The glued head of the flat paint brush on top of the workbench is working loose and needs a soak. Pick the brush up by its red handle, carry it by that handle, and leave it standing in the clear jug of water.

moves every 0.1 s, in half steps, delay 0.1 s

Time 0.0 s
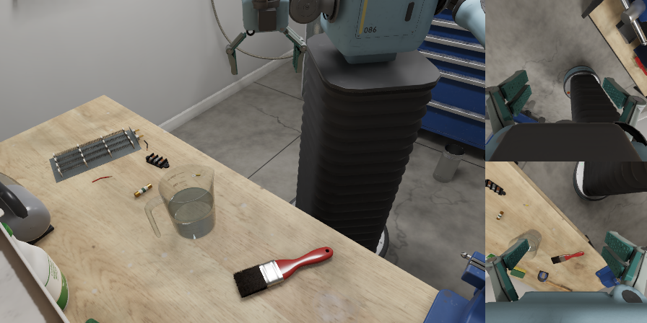C541 R507582412500600500600500505120e493508468 L647628356500600500400500495120e645588413

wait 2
R496502499499502498500
R489504499497506499500
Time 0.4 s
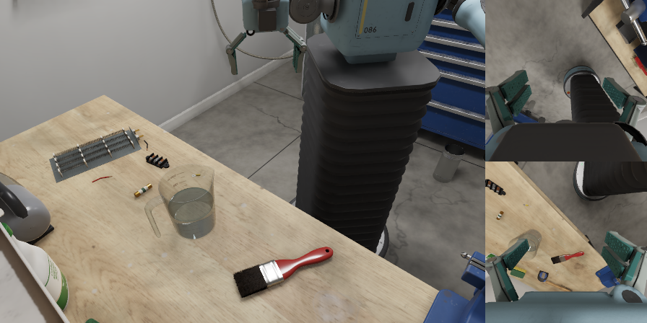C541 R507582412500600500600500505120e493508468 L647628356500600500400500495120e645588413

R480508498497508497500
R472512496496510495500
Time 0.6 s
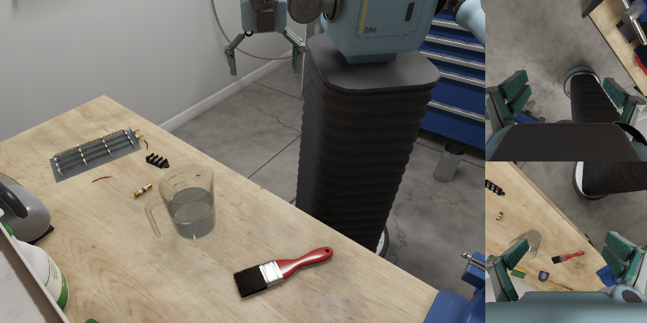C541 R506582412501600499600499503120e491509469 L647628356500600500400500495120e645588413

R467518494494514494500
R464526490493520492500
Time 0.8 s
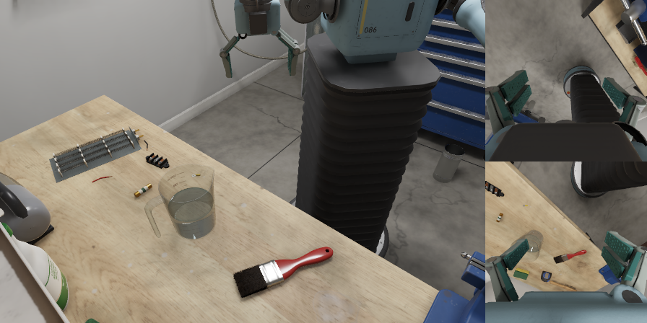C541 R503584411503600498600497499120e486513469 L647628356500600500400500495120e645588413

R460532487493522492500
R461542483491526492500
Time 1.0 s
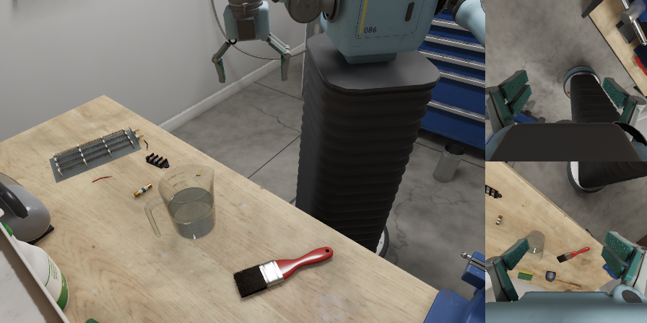C541 R499587410507600495599493492120e479520471 L647628356500600500400500495120e645588413

R464550478491530490500
R469560474492532488500
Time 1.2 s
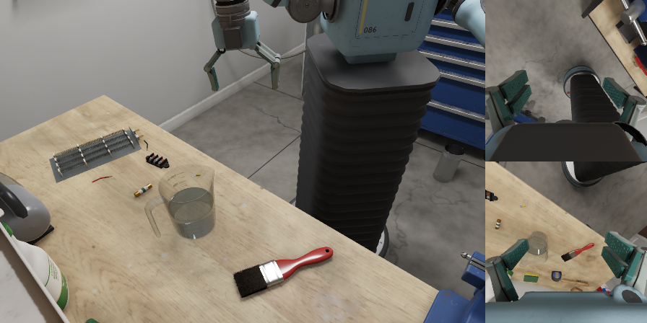C541 R495591408510599491598488483120e472530471 L647628356500600500400500495120e645588413

R478568469492534488500
R488576462491538486500
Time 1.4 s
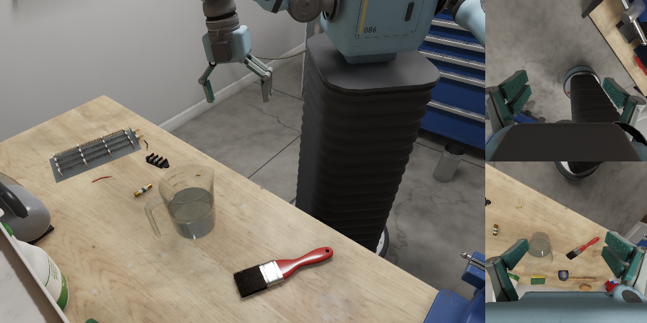C541 R491597406514598486594482472120e466543471 L647628356500600500400500495120e645588413

R501580456493542483500e487650477
R515580454497542482500
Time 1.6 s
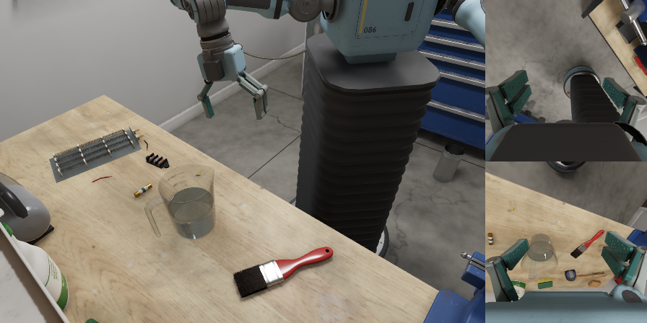C541 R490606401518596481588475460120e463558470 L647628356500600500400500495120e645588413

R531580451499542482500
R547578448498542480500
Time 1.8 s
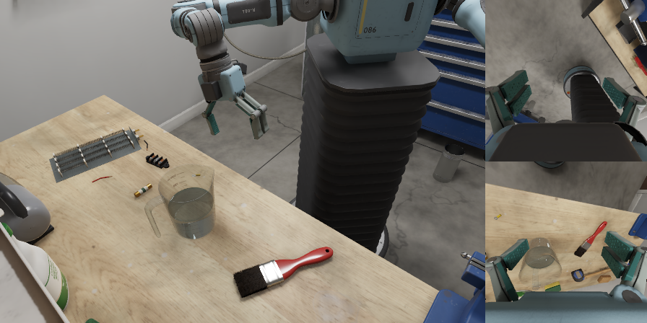C541 R491615396522595477579468447120e463575466 L647628356500600500400500495120e644588413

R559570448500542479500
R570560449504540480500
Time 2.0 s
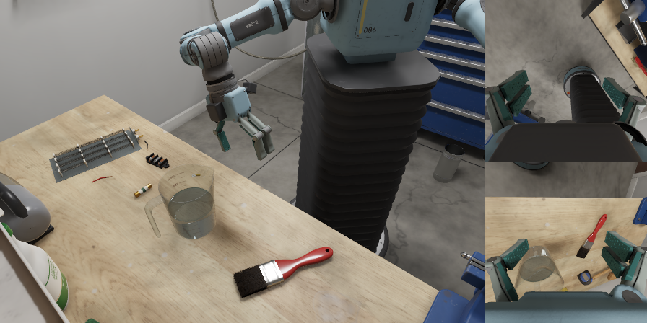C541 R495624391526593473566462435120e467590462 L647628356500600500400500495120e644588413

R580552452506538479500
R585546457506536479500
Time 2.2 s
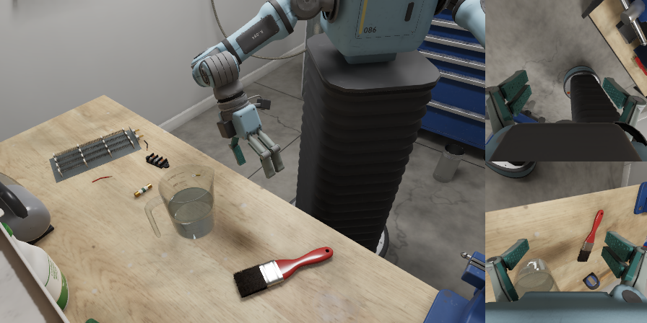C541 R503630385529591471552459426120e475603456 L647628356500600500400500495120e644588413

R583534464505530482500
R582526468507528483500
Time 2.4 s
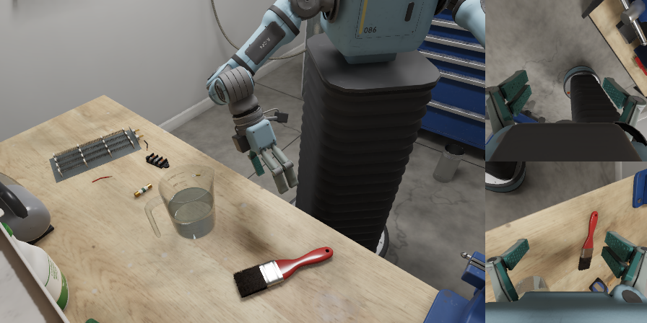C541 R512636380533589469538458418120e484612451 L647628356500600500400500495120e644588413

R574516475508524485500
R566510482507518487500
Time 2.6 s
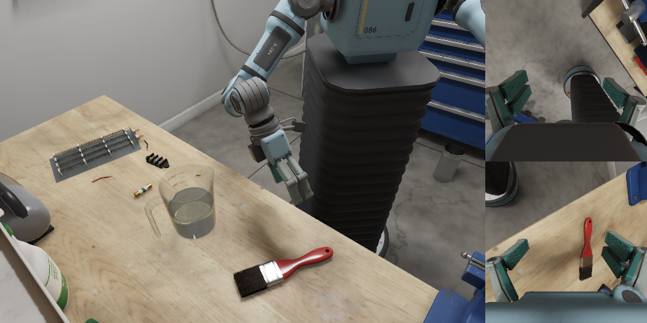C541 R521639377535588468527458413120e493618446 L647628356500600500400500495120e644588413

R552506486503514491500
R537504491502510493500
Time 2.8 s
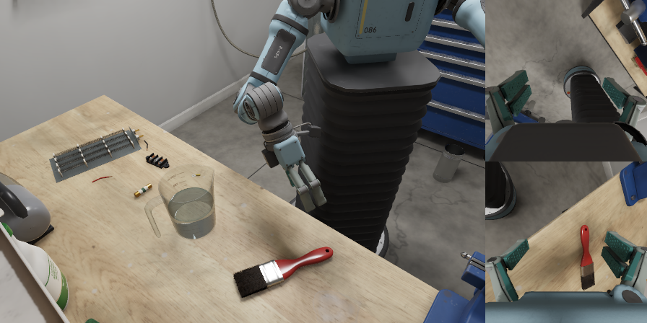C541 R528640374537587469518460410120e500622443 L647628356500600500400500495120e644588413

R522502495503506495500
R510500499
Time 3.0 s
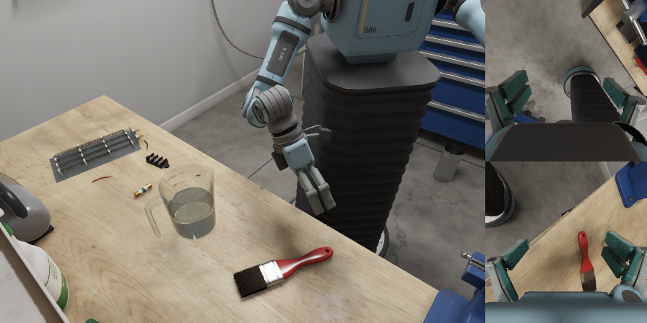C541 R532641373538587468513461409120e504623442 L647628356500600500400500495120e644588413

hold
hold
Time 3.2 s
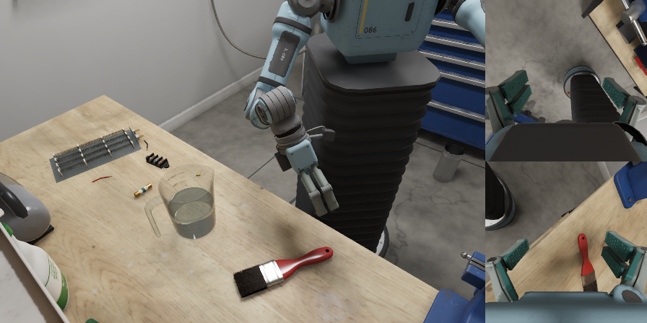C541 R534641373538587468512461409120e506624441 L647628356500600500400500495120e644588413

R500502492501500502460
R499508484505500503460
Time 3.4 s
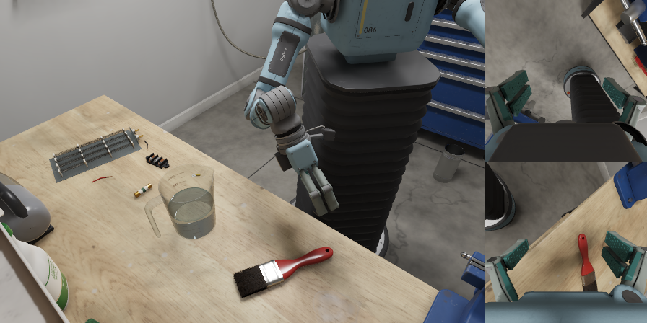C541 R534641373539587468512461409120e506624441 L647628356500600500400500495120e644588413

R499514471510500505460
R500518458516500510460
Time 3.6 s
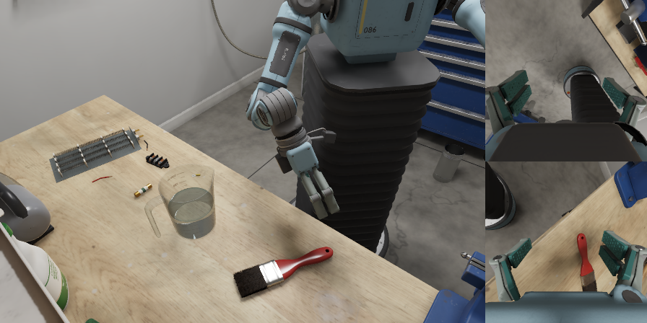C541 R534642371538587470512463408106e508623439 L647627356500600500400500495120e644588413

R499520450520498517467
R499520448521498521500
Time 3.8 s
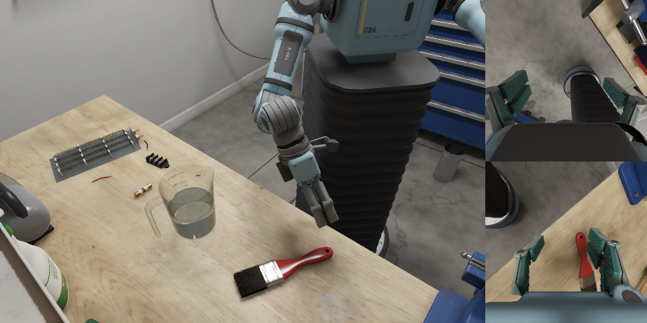C541 R533644367535590475513469406068e512621433 L647627356500600500400500495120e644588413

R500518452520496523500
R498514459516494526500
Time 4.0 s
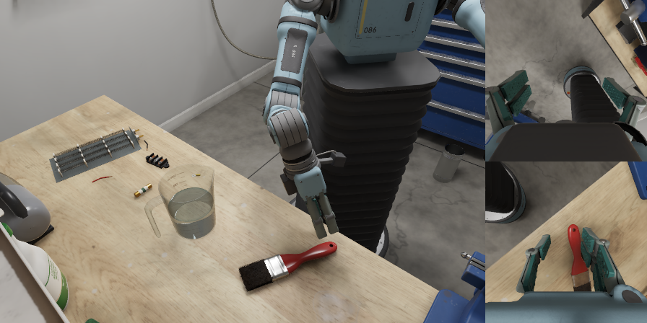C541 R533646361530594484517479404054e519615425 L647628356500600500400500495120e644588413

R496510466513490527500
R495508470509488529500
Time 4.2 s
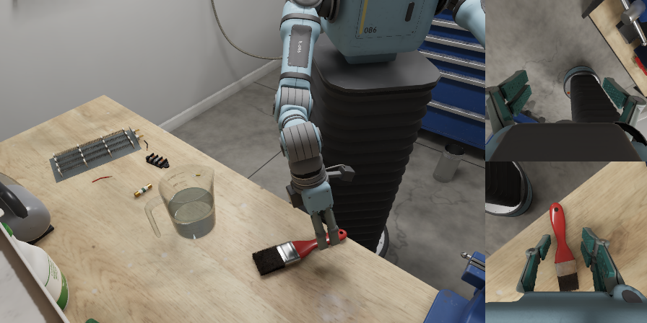C541 R533648356522597493521488403054e524608418 L647628356500600500400500495120e644588413

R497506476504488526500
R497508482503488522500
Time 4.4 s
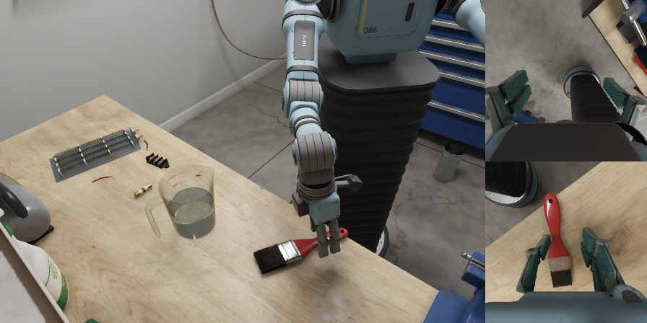C541 R533650353512599498526495404054e529601414 L647628356500600500400500495120e644588413

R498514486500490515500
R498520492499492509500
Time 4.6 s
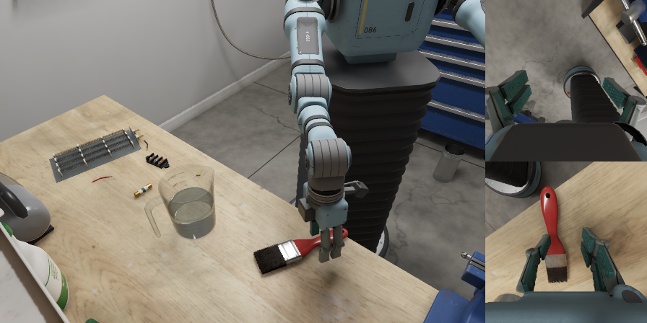C541 R532651351504600501531499405054e532596411 L647628356500600500400500495120e644588413

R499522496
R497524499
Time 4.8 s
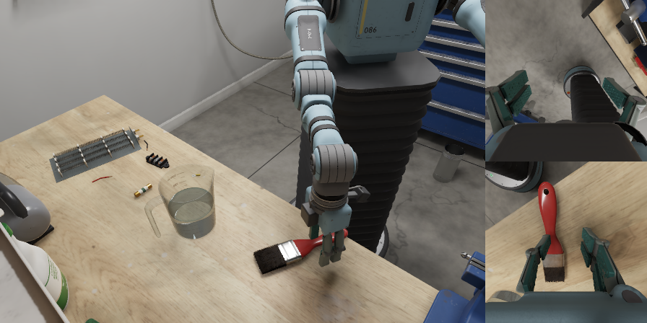C541 R532653350501600501534500406054e533594410 L647628356500600500400500495120e644588413

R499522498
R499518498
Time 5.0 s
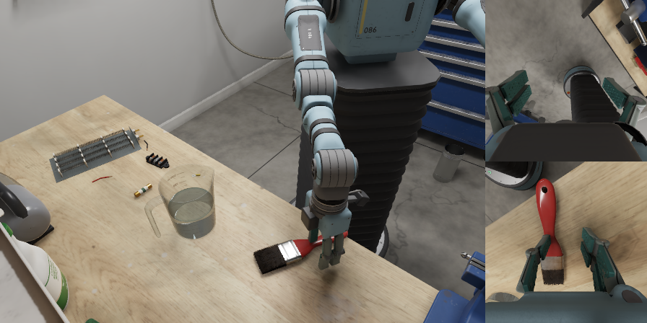C541 R532655350500600501535500406054e533594410 L647628356500600500400500495120e644588413

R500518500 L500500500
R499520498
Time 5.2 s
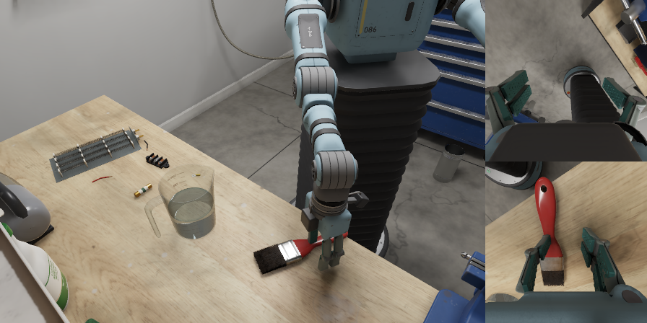C541 R532656350500600500534500406055e533592409 L647627356500600500400500495120e644588413

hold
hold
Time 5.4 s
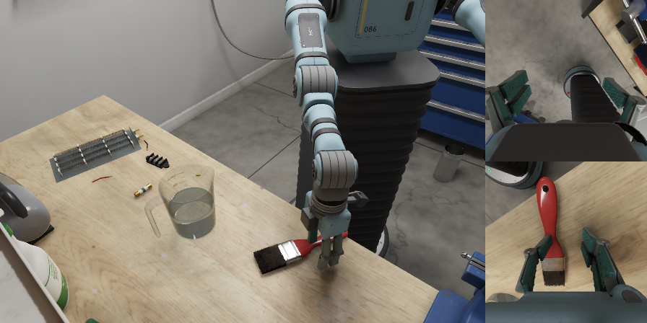C541 R532656351499600501535501406056e533592409 L647627357500600500400500495120e644588413

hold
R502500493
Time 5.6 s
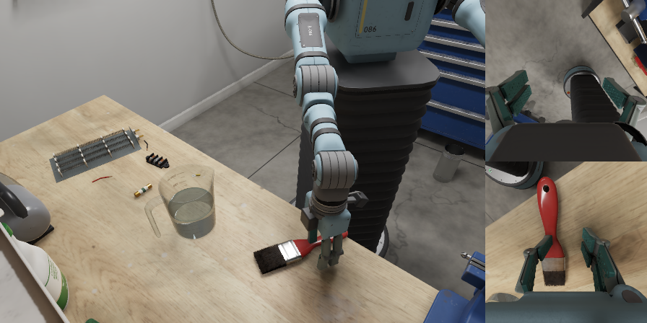C541 R532656351499600501535501406056e533592409 L647627357500600500400500495120e644588413

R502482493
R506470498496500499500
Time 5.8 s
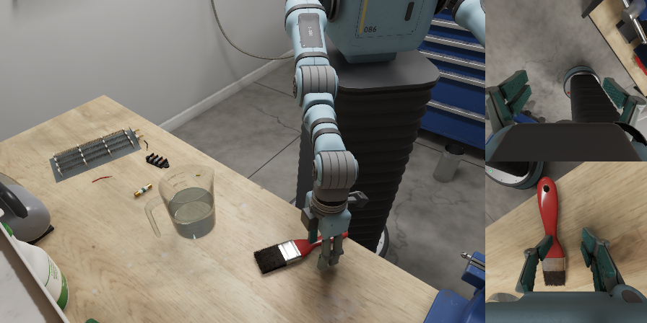C541 R532656351499600501535501406054e533593410 L647627357500600500400500495120e644588413

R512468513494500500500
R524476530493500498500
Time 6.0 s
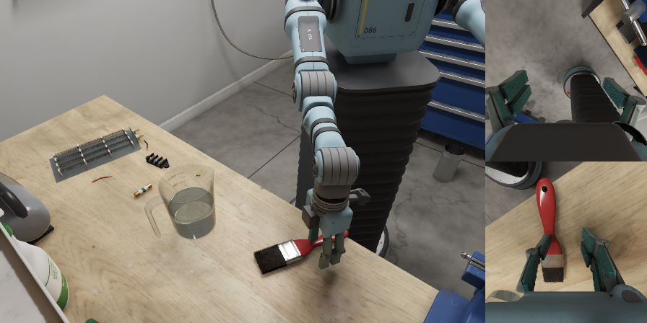C541 R533653350499600500535500406054e534596411 L647628356500600500400500495120e645588413

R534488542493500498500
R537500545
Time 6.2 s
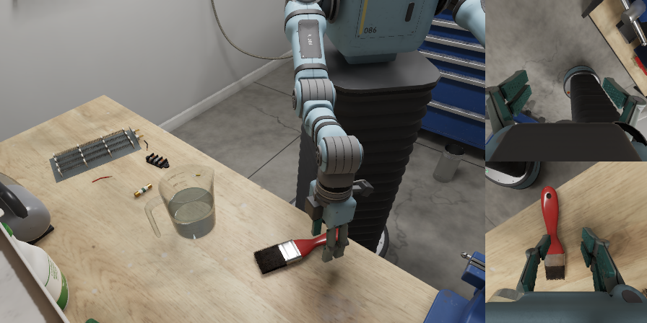C541 R535650353500600497535497406054e534603414 L647628356500600500400500495120e645588413

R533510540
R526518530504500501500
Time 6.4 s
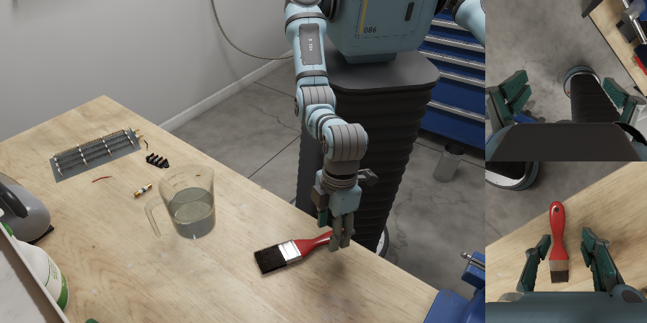C541 R539649358500600494535494406054e537610419 L647627356500600500400500495120e644588413

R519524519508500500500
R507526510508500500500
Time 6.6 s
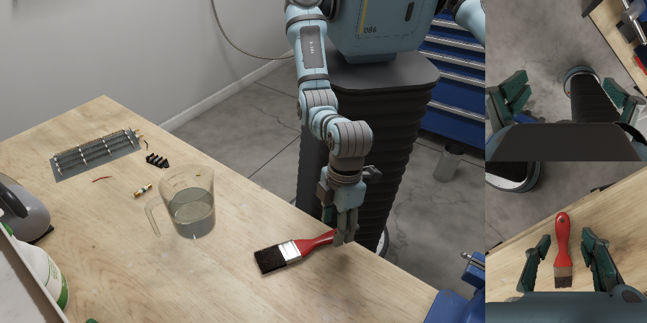C541 R542651361500600495535495406054e539613421 L647628356500600500400500495120e644588413

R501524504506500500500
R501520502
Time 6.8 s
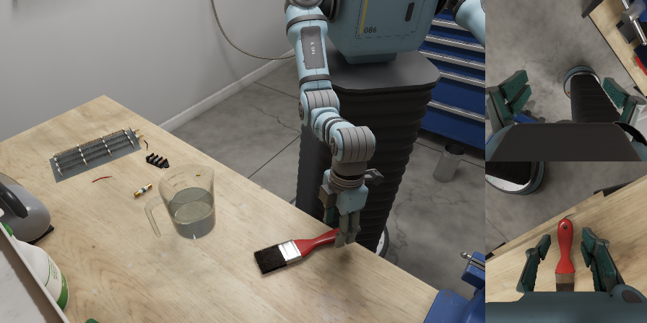C541 R543654362500600498535498406054e539613421 L647628356500600500400500495120e644588413

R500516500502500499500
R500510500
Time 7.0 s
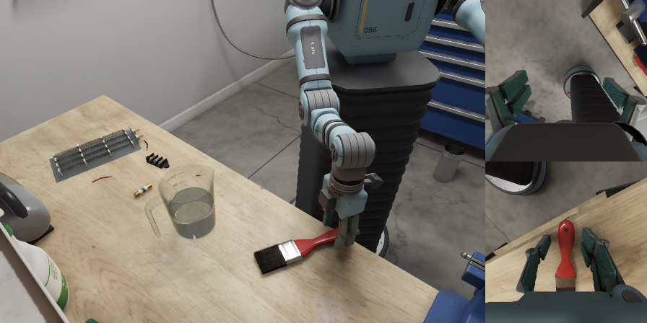C541 R543657362500600499535500406054e540613421 L647628356500600500400500495120e644588413

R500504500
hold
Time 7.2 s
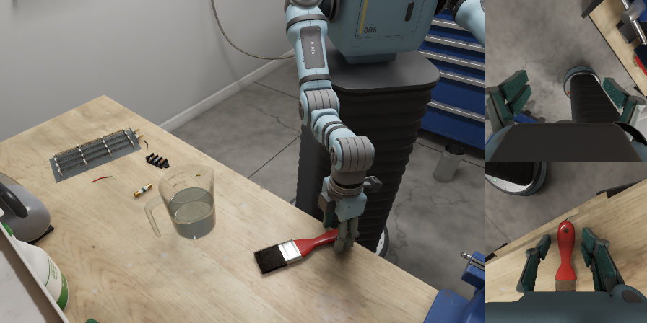C541 R543658362500600500535500406054e539613421 L647628356500600500400500495120e644588413

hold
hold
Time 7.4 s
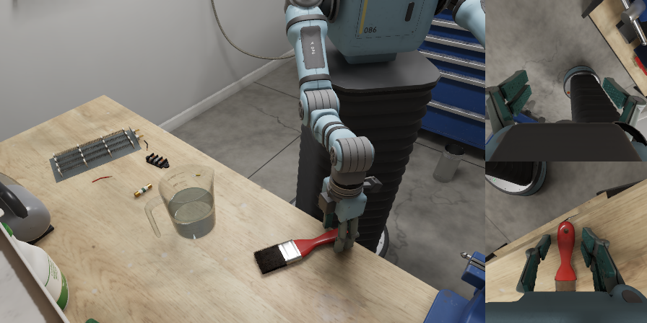C541 R543658362500600500535500406054e539613421 L647628356500600500400500495120e645588413

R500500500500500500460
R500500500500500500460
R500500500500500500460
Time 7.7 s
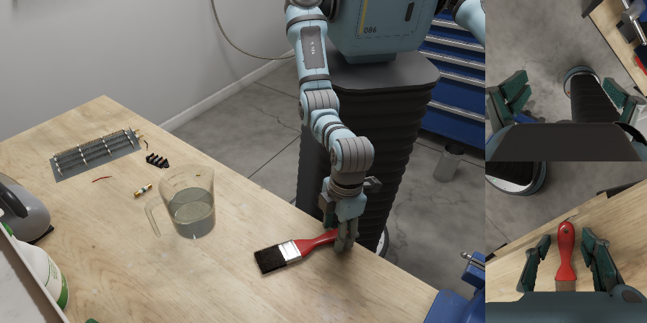C541 R543658362500600500535500406054e539613421 L647628356500600500400500495120e645588413

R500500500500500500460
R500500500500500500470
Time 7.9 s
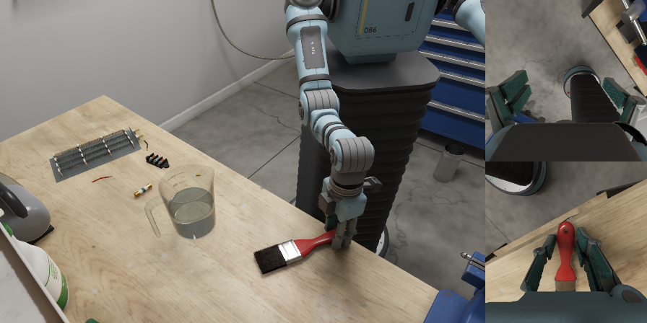C541 R543658362500600500535500406030e539613421 L647628356500600500400500495120e645588413

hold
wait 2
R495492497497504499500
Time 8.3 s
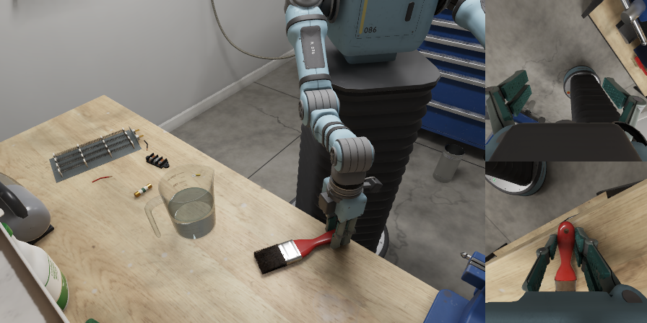C541 R543658362500600500535500406030e539613421 L647628356500600500400500495120e645588413

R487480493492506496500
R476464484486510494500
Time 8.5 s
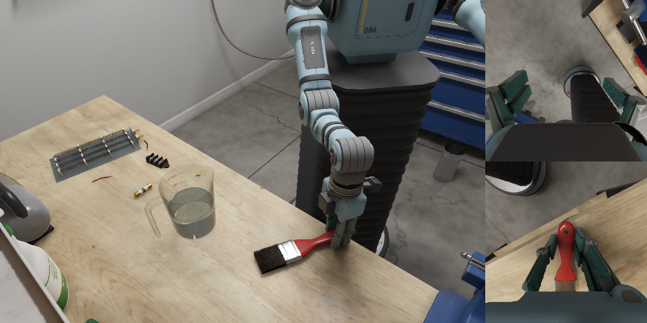C541 R543658362500600499534499406030e539613421 L647628356500600500400500495120e645588413

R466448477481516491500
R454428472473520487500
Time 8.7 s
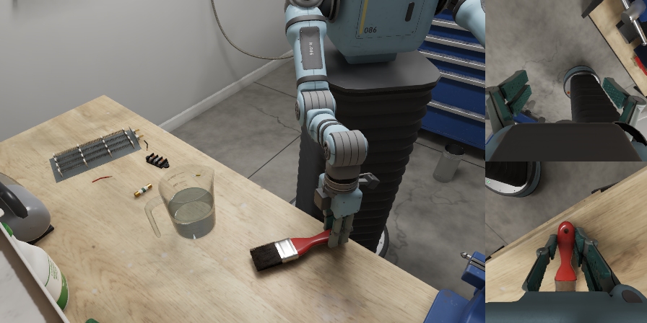C541 R540654360503600494530493405030e536614422 L647628356500600500400500495120e645588413

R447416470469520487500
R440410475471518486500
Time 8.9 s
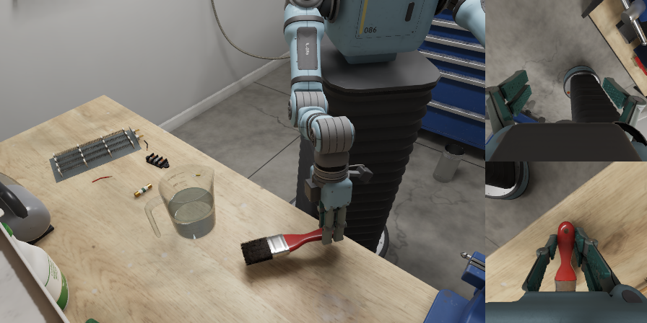C541 R535646357506598483522482404030e531614422 L647628356500600500400500495120e645588413

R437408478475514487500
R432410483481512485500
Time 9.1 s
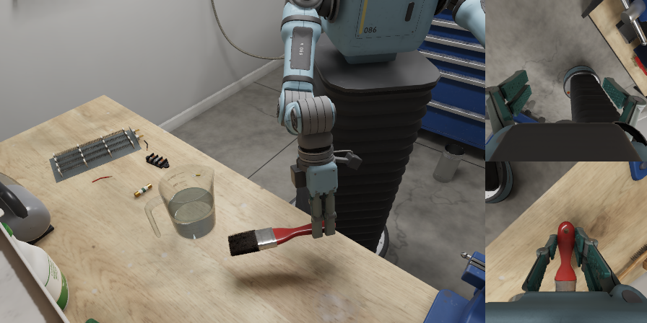C541 R529637354510595472514470406030e524613422 L647628356500600500400500495120e645588413

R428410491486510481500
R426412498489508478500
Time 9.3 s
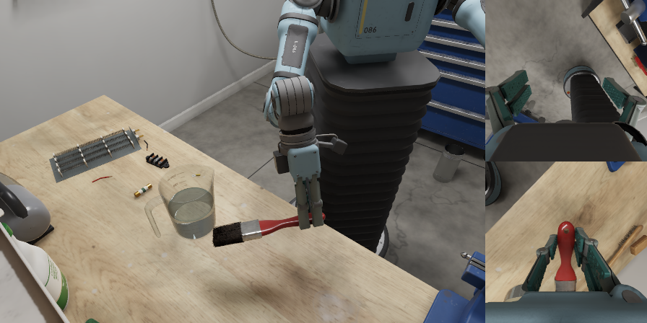C541 R522627352514592464508463408030e515609422 L647628356500600500400500495120e645588413

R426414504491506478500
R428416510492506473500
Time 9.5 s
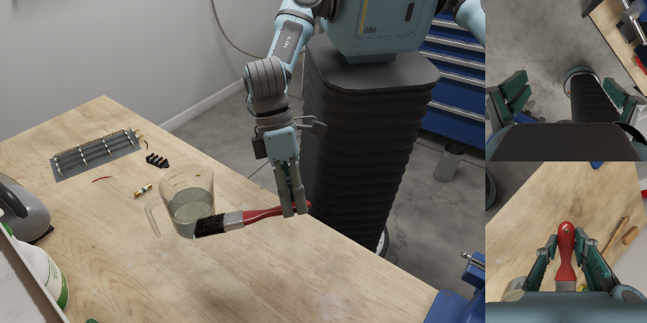C541 R514617352521589460502458409030e505603422 L647628356500600500400500495120e645588413

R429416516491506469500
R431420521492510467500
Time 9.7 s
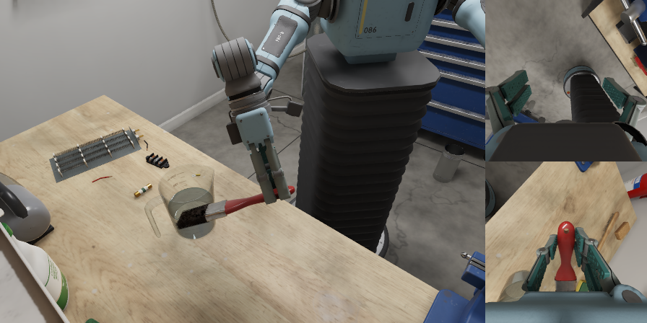C541 R506607353529585457496456410030e496597423 L647628356500600500400500495120e645588413

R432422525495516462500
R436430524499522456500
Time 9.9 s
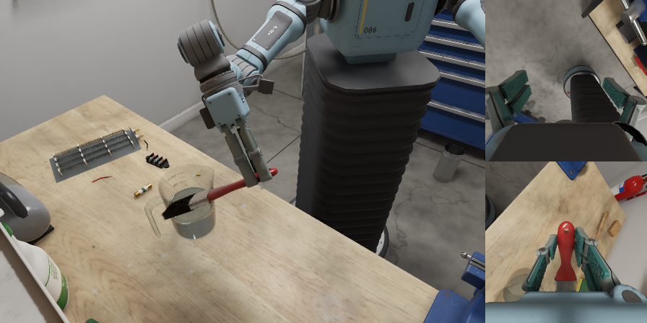C541 R498598355538580453487454412030e488591427 L647628356500600500400500495120e645588413

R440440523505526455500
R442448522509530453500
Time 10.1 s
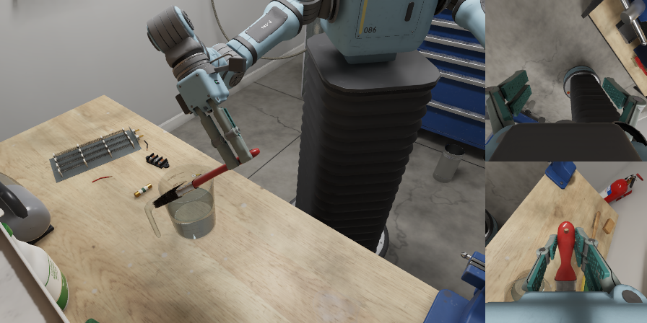C541 R491591358547572449473457414030e482586431 L647628356500600500400500495120e645588413

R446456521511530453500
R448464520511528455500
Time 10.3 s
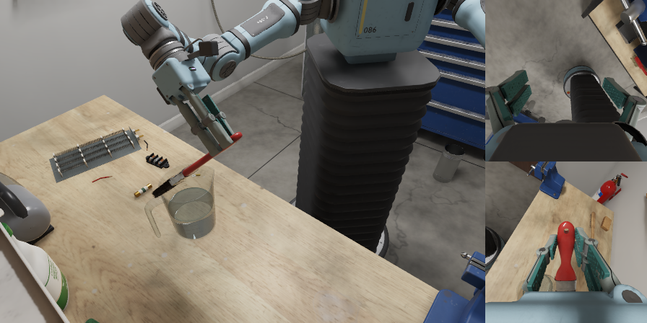C541 R484585361554565446456466416030e478582434 L647628356500600500400500495120e645588413

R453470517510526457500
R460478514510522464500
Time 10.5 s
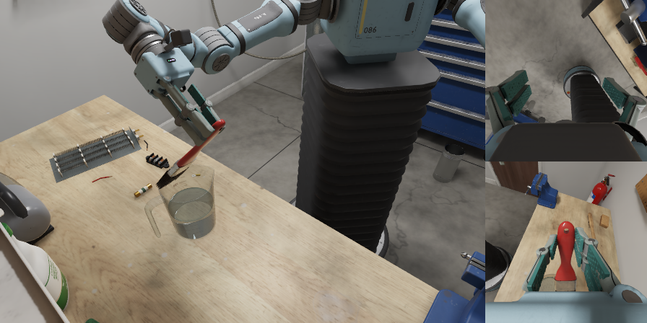C541 R479581363559557443443479421030e476579437 L647628356500600500400500495120e645588413

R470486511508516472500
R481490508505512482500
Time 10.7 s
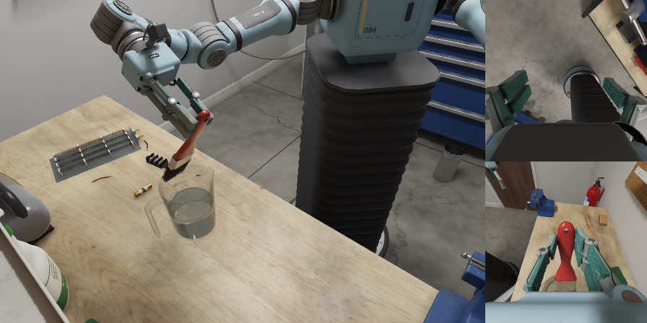C541 R474578365562550439434491425030e474577439 L647628356500600500400500495120e645588413

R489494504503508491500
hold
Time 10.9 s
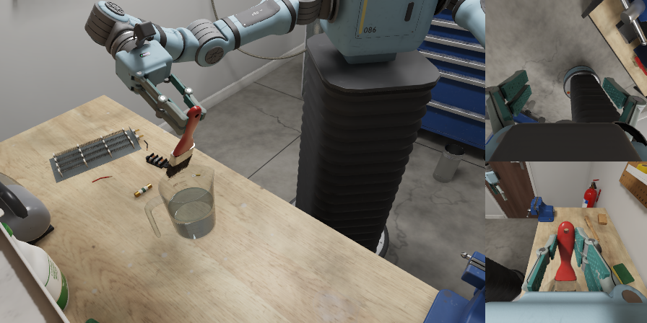C541 R471577366563546437430498429030e473577441 L647628356500600500400500495120e645588413

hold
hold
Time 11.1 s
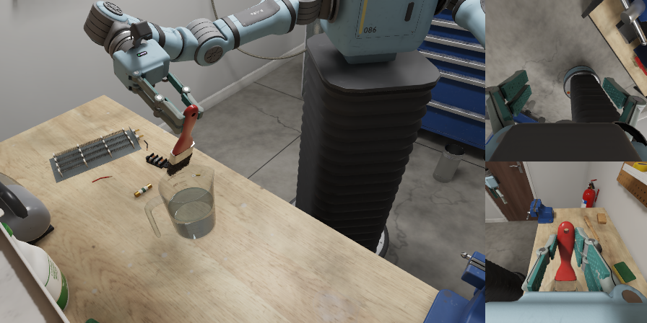C541 R471577366563545437429500429030e473576441 L647628356500600500400500495120e645588413

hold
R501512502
